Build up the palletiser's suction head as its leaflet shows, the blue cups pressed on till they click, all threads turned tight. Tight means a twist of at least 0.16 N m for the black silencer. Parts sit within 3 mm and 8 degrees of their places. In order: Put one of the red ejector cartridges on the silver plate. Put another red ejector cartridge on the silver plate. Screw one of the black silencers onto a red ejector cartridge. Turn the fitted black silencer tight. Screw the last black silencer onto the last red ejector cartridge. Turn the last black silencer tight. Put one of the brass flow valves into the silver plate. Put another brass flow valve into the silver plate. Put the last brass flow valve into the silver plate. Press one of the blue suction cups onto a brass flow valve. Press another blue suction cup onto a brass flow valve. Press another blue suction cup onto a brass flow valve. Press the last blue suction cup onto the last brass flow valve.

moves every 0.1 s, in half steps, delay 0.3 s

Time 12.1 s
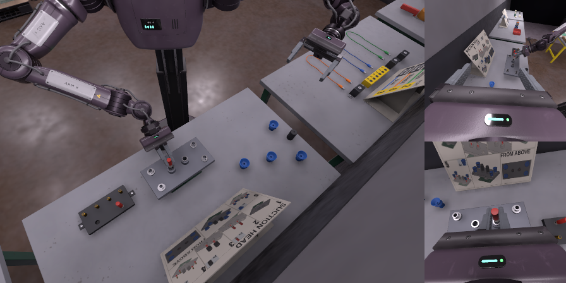C561 R471688324546563437419501441014e362619369 L578618380440535428423501564110e568592495

R499506503
R498512501
R498510501
hold
hold
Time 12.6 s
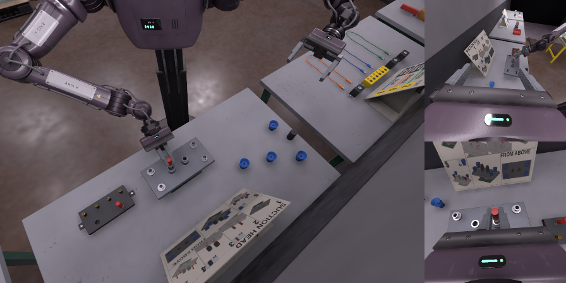C561 R471689324546563437419501441014e362619369 L578618380440535428423501564110e568592495

hold
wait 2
R499502503
R499506503
R497508503
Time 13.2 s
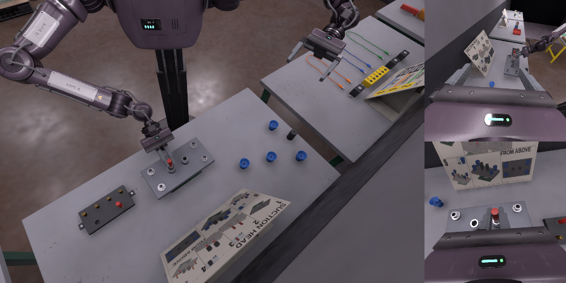C561 R471690324546563437419500441014e363620369 L578618380440535428423501564110e568592495

R497508503
R496508501
R498510501
R499510503
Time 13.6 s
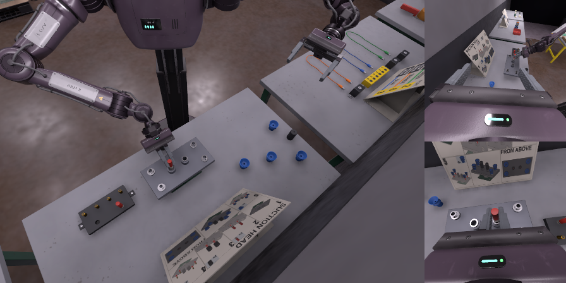C561 R471692324546563437419501441014e363620369 L578618380440535428423501564110e568592495

R499508503
R498508501
R498508501
R499508503
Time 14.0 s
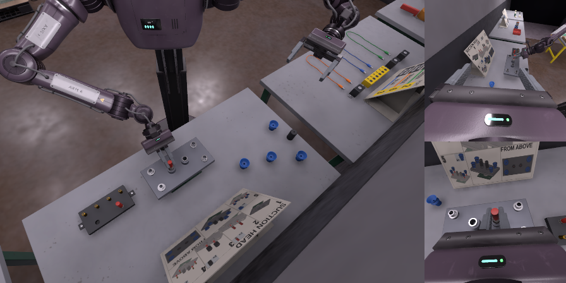C561 R471694324546563437419500441014e364621369 L578618380440535428423501564110e568592495

R499510503
R498510501
R498508501
R499508503
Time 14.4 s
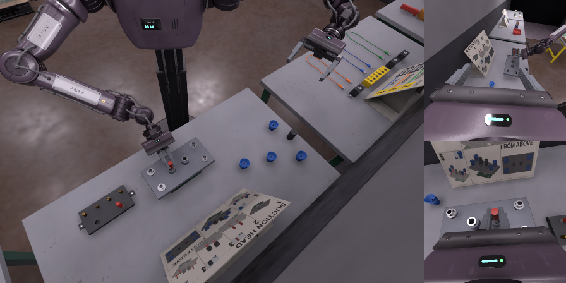C561 R471696324546563437419501441014e364622369 L578618380440535428423501564110e568592495

R499508503500500500518
hold
hold
R497500503
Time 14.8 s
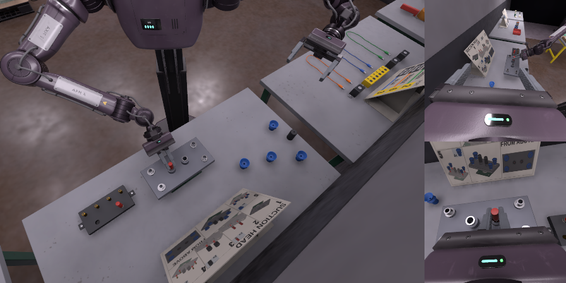C561 R471698324546563437419500441014e365623369 L578618380440535428423501564110e568592495

hold
R496500501
hold
hold
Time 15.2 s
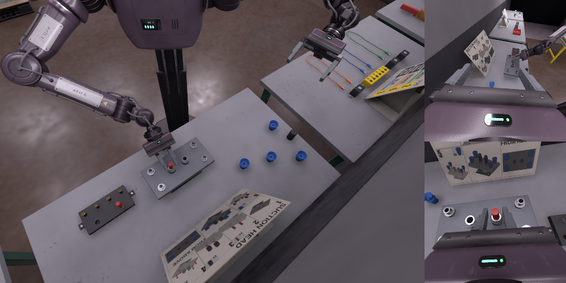C561 R471699324546563437419500441032e365623369 L578618380440535428423501564110e568592495

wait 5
R492472509 L503518503514494504460
R480446511500502500503 L511542503528490510460
R453444496500504500500 L517560501540484512460
R427458477500506500500 L520572502547478514500
R412488461500510500500e452468528 L521576501551474515500
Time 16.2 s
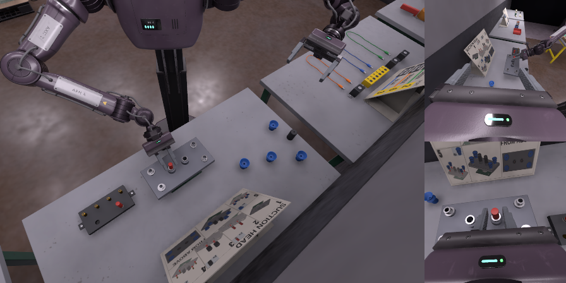C561 R470697325546563437419500441032e364622369 L579620380441537428422498563110e569591495

R408514450500512500500 L522576503550472513500
R409532445500512500500 L524578503550468511460
R411538445500512500500 L524578503547466510467e522504465
R413542444500512500500 L525576505547464510500e526512462
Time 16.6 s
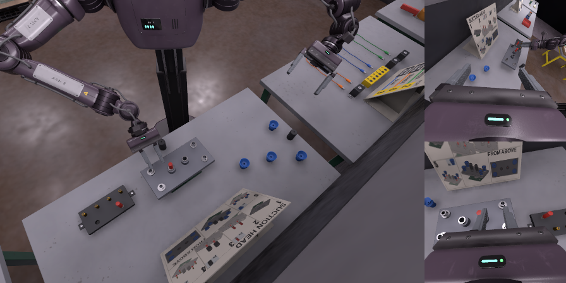C561 R457688320543563435416500445035e353615374 L584635380446554435416469545103e573587489

R415542445501512502500 L525576505547462508500
R418544447501512502500 L526576502544462505500
R424544453500512500500 L525576505541460504500
R443536466499508498500 L525574505540456502500
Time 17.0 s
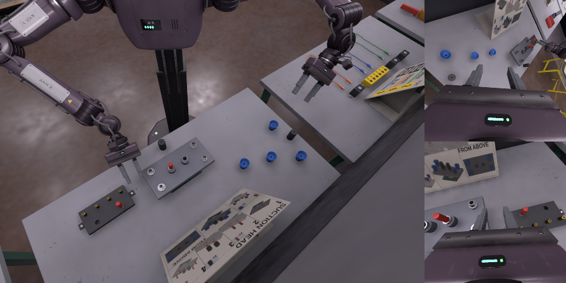C561 R437697307537563432412501453035e348614379 L589653380455572446413451507056e578588482

R464528480500504500500 L525574505540456500500
R483514493 L527574504537454498500
R496502499500502500500 L527574506535452497500
R499498503 L527572506534452495500
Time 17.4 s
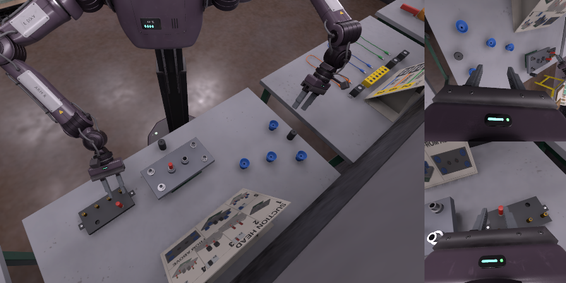C561 R422706297531563429408500460035e348616380 L595670381467585460420452464056e583589473

L525572507533452491500
L524572503530450490500
L523572505528448489500
L523568505525450486500
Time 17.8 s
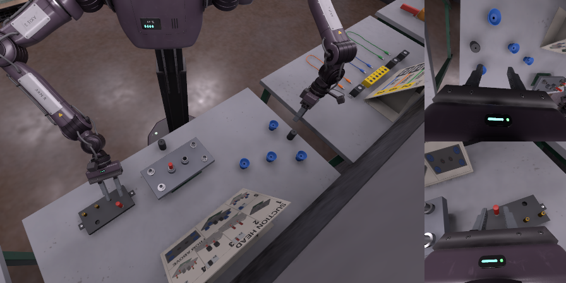C561 R420708295530564429408500461035e349616380 L602687381479595476439468427056e587592461

L520564504522454484500
L514550504515468489500
L508532504508482493500
L503514503
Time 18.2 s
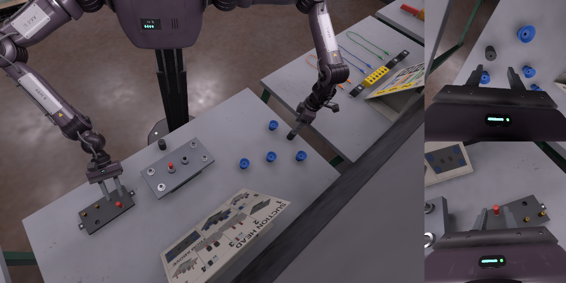C561 R420708295530564429408500461035e349616380 L608703382493599492471491405056e589597448

L499502503499498498500
hold
hold
hold
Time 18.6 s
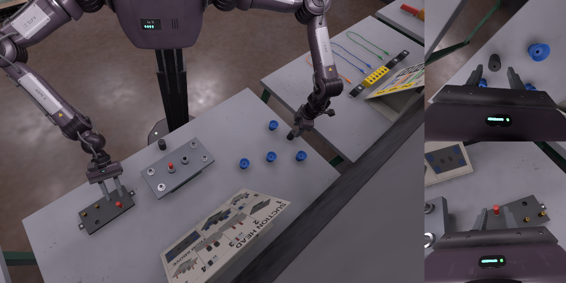C561 R420708295530564429408500461035e349616380 L610712382500600500487500401056e588601441

R498500501
R498500501 L496498501
R498500501 L494496502
hold
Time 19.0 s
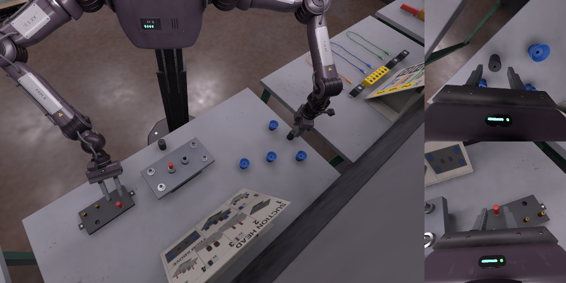C561 R420708295530564429408500461035e349616380 L610712382500600499487499401056e589601442

hold
hold
R502512493 L499516503
R505526482 L497536505
R508532479 L497544505
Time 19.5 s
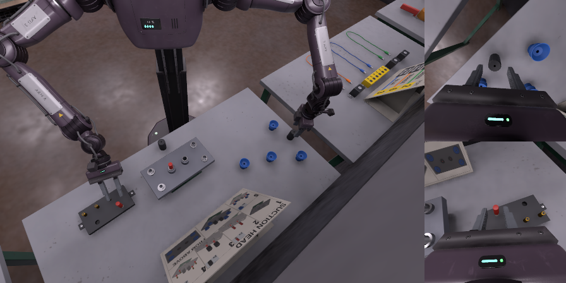C561 R420708295530564429408500461035e349616380 L610711383500600499487499401056e589601442

R506532479500500500465 L499544503500500500460
R505526484 L499536503500500500460
R503516491 L499524503500500500460
R499508498 L499510503
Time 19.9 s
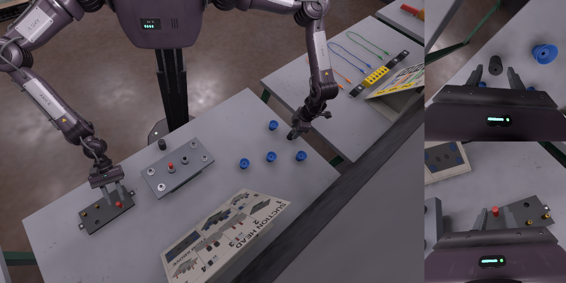C561 R421713292530564429408500461035e353620377 L610718383500600500487500401056e588603439

hold
L497496503499500498460
L496496501499500498467
L498498501500500500500
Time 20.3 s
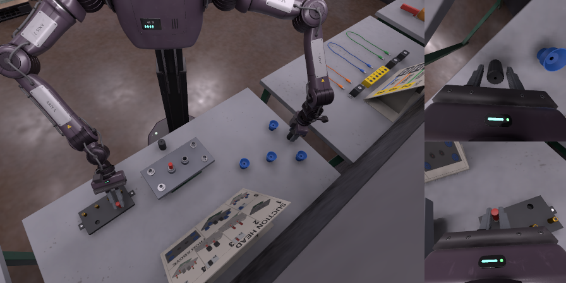C561 R422717289530564429408500461014e356622375 L610724383500600500487500401044e587606436

hold
hold
hold
R499484503 L496474501500494500500
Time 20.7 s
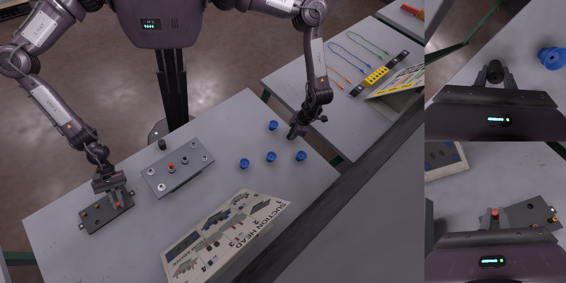C561 R422717289530564429408500462014e356622375 L610724383500600500487500401033e588606436

R499464504 L494452502500486500500
R503440516500496500500 L488444502500468500500
R511428534500494500500 L478446503500450500500
R520432556500492500500e468464517 L470448504500442500500
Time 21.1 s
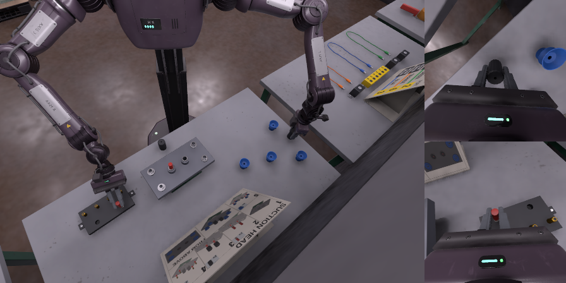C561 R423715289530564429408500461014e356622376 L610721383500600500491500400033e588605437

R531446576500488500500e469470521 L465452503500440500500
R537462589500486500500e474482523 L458460501500440500500
R542472591500486500500e480490521 L454464500500440500500
R550478589502486499500e491498511 L449470500501442502500
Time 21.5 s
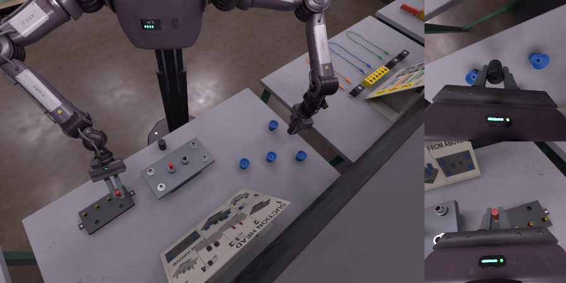C561 R426701298533564431410500457014e348614379 L605710383500600500528500404033e589600444

R559478584501488497500e502502499 L448474500501442502500
R570478574499488498500 L446478501500440500500
R581476562500486500500 L444482501500440500500
R591476546500486500500 L444484501501440502500
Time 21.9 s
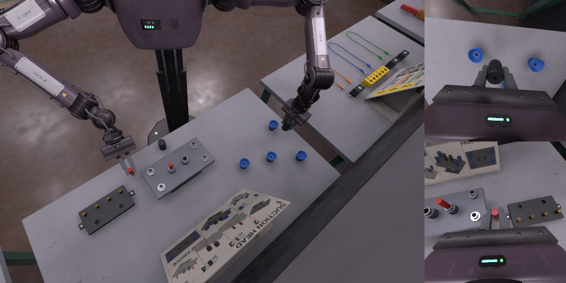C561 R436695318540564435415500448014e343611384 L595702383500600500567500426033e589598448

R597478534500488500500 L444486501500440500500
R600480524500488500500 L442488502500442500500
R600480516499486498500 L442488502500442500500
R597486513499486498500 L441488500501440502500
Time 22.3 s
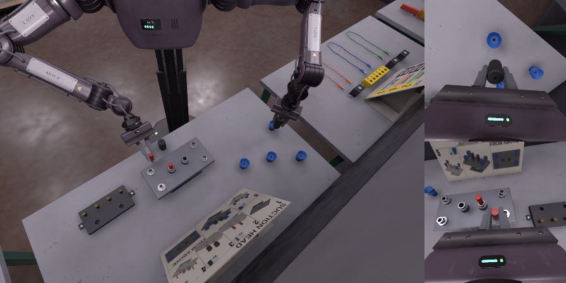C561 R455690330547564439420500439014e348614379 L583698383500600500593500464033e589597449

R588496513499488498500e569516459 L442488502501440502500
R560510510 L444488501500442500500
R527518506 L448488500500446500500
R506514504 L459490503500458500500
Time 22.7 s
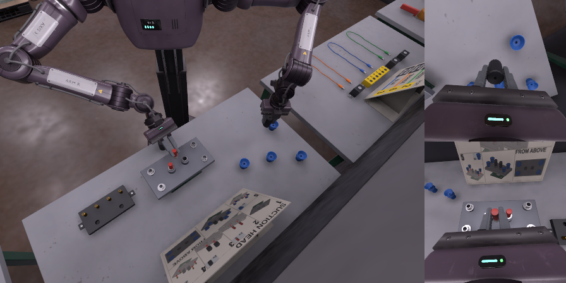C561 R478687334553564444427501432014e362619369 L570696382500600500600500508033e589597448

R499504503 L470492504500472500500
L484496503
hold
hold
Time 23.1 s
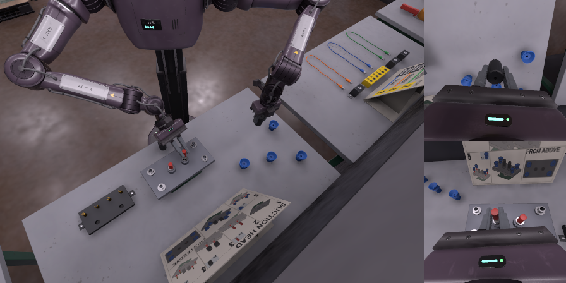C561 R484690335554564445428501431014e370622366 L561694382500600500591500542033e589599445

hold
hold
hold
R495496504 L497498503
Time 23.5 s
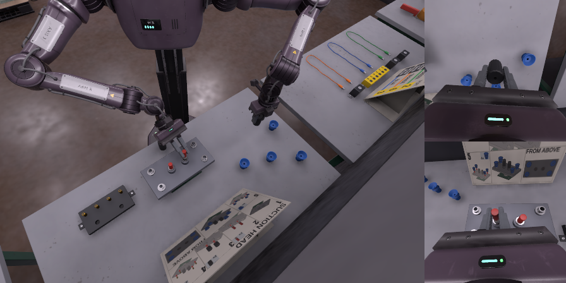C561 R484690335554564445428501431014e370622365 L560694382500600500589500545033e589599445

hold
hold
hold
R498500501
R499504498
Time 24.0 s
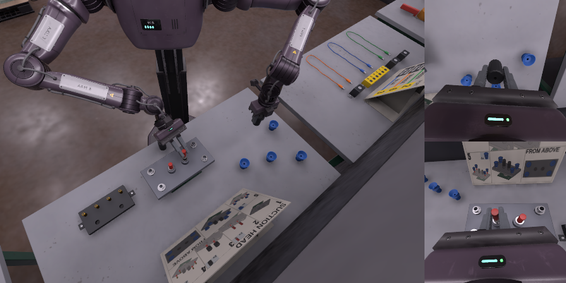C561 R484690335554564445428501431014e370622366 L560694383500600500589500545033e589599445

R498508501
R499508503
R499508503
R497510503
R497510503
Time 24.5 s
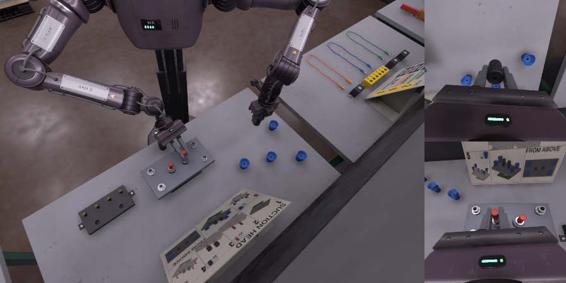C561 R484691334554564445428501431014e370622366 L560694382500600500589500545033e589599445

R498512501
R498508501 L498498501500498500500
R499508503
R499508503
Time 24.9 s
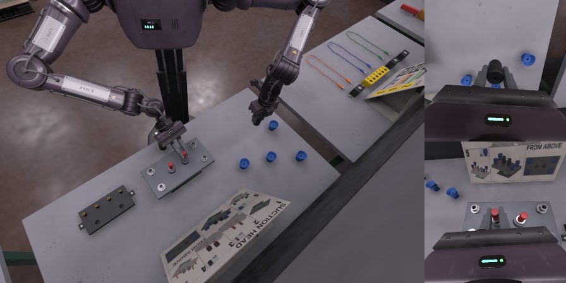C561 R484693334554564445428501431014e371623366 L560694383500600500589500545033e589599445

R498508501
R496510501
R496510501
R499510503
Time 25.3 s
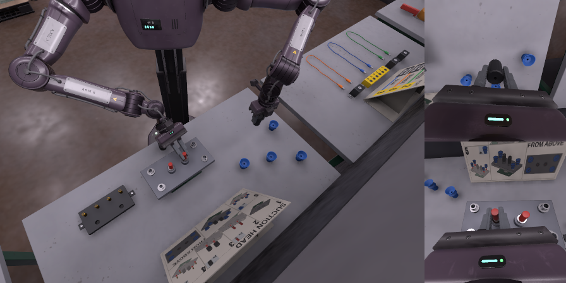C561 R484695334554564445428501431014e371624366 L560694382500600500589500546033e589599445

R499508503
R496506501500500500518
hold
R499500503
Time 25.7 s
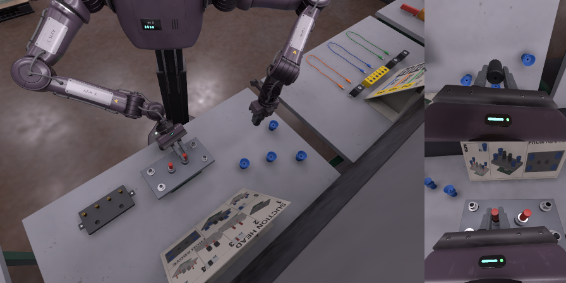C561 R484698334554564445428501431014e372625366 L560694382500600500589500546033e589599445

hold
hold
hold
hold
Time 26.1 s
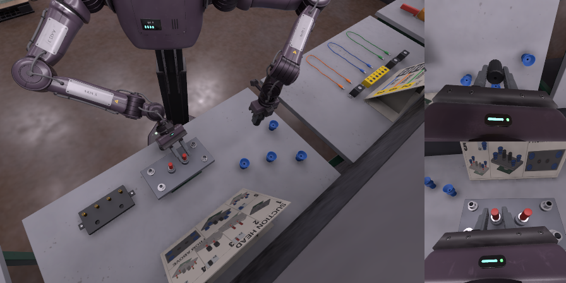C561 R484699334554564445428501431032e372625366 L560694382500600500589500546033e589599445

hold
R490478509 L476492491500506500500
R477460514 L452486476500512500500
R446460507500504500500 L428480460499516498500
R418470499501508502500 L415478452499518498500
R405484491503510501500 L408476450500520500500e479518404
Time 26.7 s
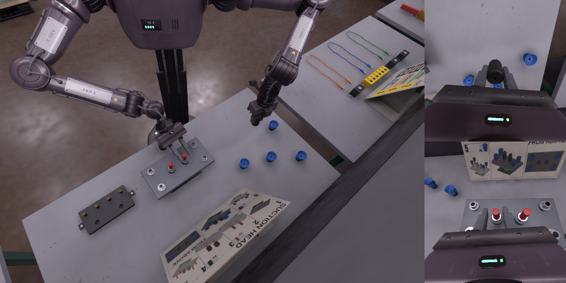C561 R483695336554564445428501431032e371624366 L557694381500600500590500543033e589600443

R401494486503514501500 L408476450500520500500e473498397
R402500483503516503500 L413476450500520500500e466478395
R403504481503516503500 L413476452500520500500e459470398
R406506482501516502500 L413476450498520501500e449464401
